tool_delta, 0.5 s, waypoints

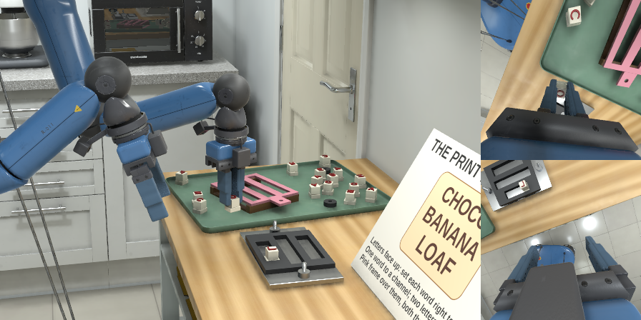R -136 484 1270, 34 94 1, 5 0 -100, 94. L -18 584 1557, 0 100 1, 81 0 59, 19. Base. Camera 661, 0 31 95, 100 0 0

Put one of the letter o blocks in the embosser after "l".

R500500500500500500500 L356472498500499541481 B500500500
